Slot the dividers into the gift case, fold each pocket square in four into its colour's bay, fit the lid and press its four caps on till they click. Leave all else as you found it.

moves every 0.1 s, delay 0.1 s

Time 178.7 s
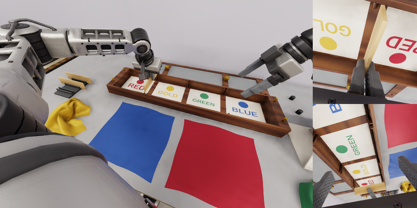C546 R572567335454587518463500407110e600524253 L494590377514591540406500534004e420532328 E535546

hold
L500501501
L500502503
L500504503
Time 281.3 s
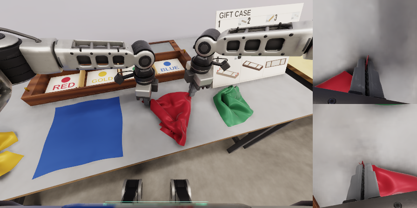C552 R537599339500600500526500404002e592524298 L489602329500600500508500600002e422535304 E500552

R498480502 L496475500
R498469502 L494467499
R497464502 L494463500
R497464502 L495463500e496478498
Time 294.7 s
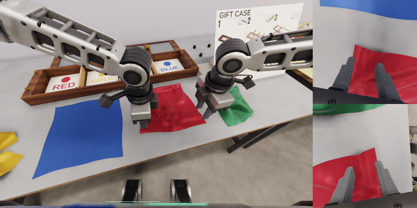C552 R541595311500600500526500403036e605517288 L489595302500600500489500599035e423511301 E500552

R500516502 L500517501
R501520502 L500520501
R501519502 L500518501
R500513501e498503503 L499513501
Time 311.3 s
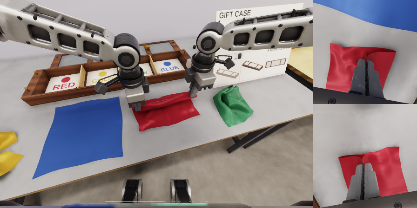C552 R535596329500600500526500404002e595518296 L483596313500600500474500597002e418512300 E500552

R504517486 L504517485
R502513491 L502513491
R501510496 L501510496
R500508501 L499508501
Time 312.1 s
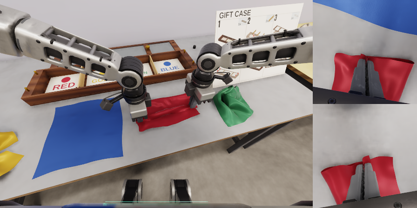C552 R536604326500600500526500404012e596522296 L484605310500600500474500597012e420517302 E500552

R501503497500500500503 L501502497
R501501496 L501501496500500500507
R501501496500500500506 L501501496500501500512
R501501496 L501501496
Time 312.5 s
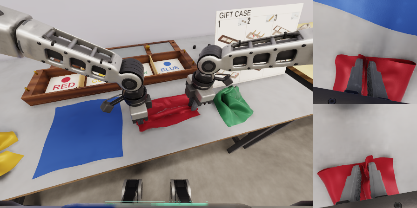C552 R537605325500600500526500404021e596522296 L485605308500600500474500597020e420517302 E500552

R501501497500500500506 L501501497500500500506
R501501497 L501501497
R501501497500501500506 L501501497500500500506
R501501496 L501501496
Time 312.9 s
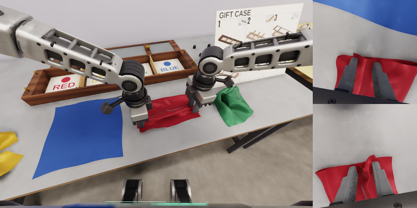C552 R537605323500600500526500403032e597522295 L485605307500600500474500596032e421517302 E500552

R501501496500500500506 L501501496500500500506
R501501497 L501501496
R501501497 L501501497
L500501498
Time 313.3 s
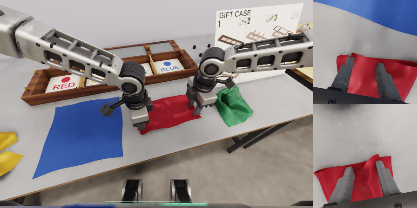C552 R537605322500600500526500403038e598522294 L485605306500600500474500596037e421517302 E500552

R501499499 L500499499
R501489499 L500489499e499491498
R500477500 L500477500e497483495
R500471500e503485495 L500472500
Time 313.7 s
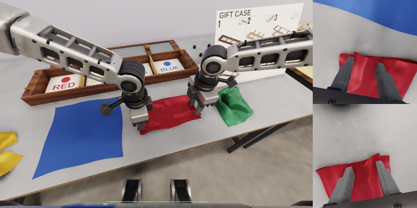C552 R538600322500600500526500403038e599520293 L485600305500600500474500596038e420513301 E500552

R500473500e502484495 L500474500
R499484500 L500484500
R500495500 L500495500
hold
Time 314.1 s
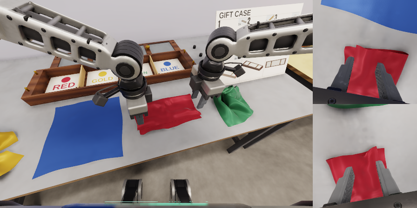C552 R537593322500600500526500403038e599515292 L485593305500600500474500596038e419509300 E500552

hold
R498501497500507501500 L502499506499508500500
R496501493501515501500 L504499513499515499500
R496500491501518501500 L504500515499518499500
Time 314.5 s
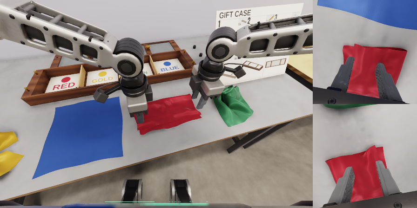C552 R537593320499600501515501401038e600515292 L486592308501600499485501599038e419510300 E500552

R496499491501518501500 L504500514499518499500
R496500492501518501500 L505499514499518499500
R496500492501518501500 L504499515499518499500
R496500492500518501500 L504499515499517499500
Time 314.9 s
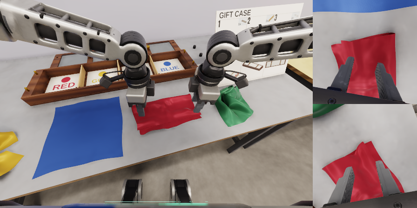C552 R535593316499600503487503401038e600515291 L488592314502600497513503599038e420513301 E500552

R496500492501517501500e498495500 L504499515499517499500
R496500492501517501500 L504499514499518499500
R496499492501518501500 L504499514500518499503
R496500492501518501500 L505499514500518499500e508502503
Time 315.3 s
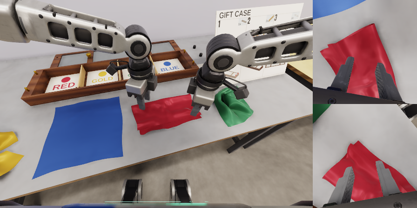C552 R533592313498600505461504408038e600514291 L490591321502600495539504592041e423516303 E500552

R495500492501518501500 L505500514499518499500
R494501492501518501500 L505500513499518499500
R493502493500517501500 L506501512499517499500
R491502494500516502500 L509502511500517499500
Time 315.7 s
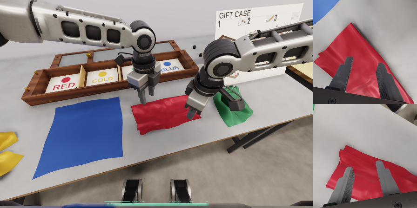C552 R531593310499600506438504422038e598514292 L492592327502600493562504578041e426519304 E500552

R489503494501516502500 L510504509500516499500
R486503495501516502500 L511504508500516498500
R485504496500516502500e487498508 L512505507500516498500
R485505496500516502500 L513505506500515499500e515505503
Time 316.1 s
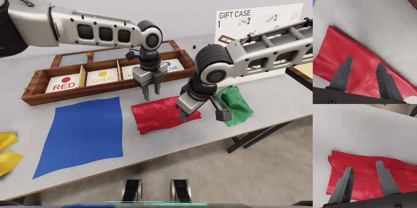C552 R525594307497600508420503440038e594514296 L497593330502600492580503560041e432522306 E500552

R485504496500516501500 L513506506500515499500e516505503
R484504497501516502500 L513506506499516498500e514506502
R484505497501515502500 L513506506499516498500
R484505496500515502500 L513505505500515498500
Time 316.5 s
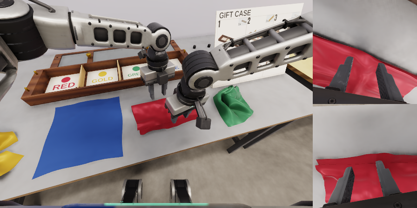C552 R518596306497600509408501461038e587514299 L503596333502599490592502539041e439524307 E500552

R485504496500515502500 L512505505500514498500
R491502498500509501500 L508503503500509499500
L503501501
R500500500
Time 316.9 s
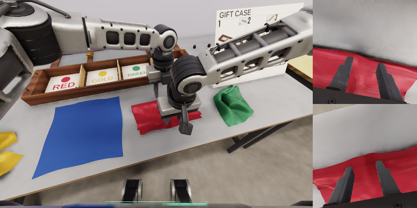C552 R514597305497599510403500474038e582515301 L506597334503599490597500526041e442527307 E500552

R500500500500500500500
hold
R500501500 L500501500
R499505502 L501505497
R499510504 L501510495
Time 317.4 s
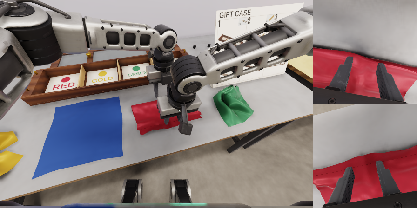C552 R514598305497599510403500474038e582516302 L506598334503599490596500526041e442527307 E500552

R499512505 L501512494
R499511504 L501511494
R499509503 L501509496
R500507501 L500508499
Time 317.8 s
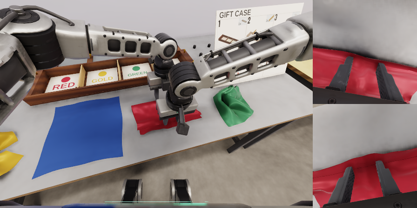C552 R513603307497599510403500474038e581519303 L507602331503599490596500526041e442529307 E500552

R500507500 L500507500500500500497
R500506500 L500506500500500500496
R500503500
L500502500500500500503
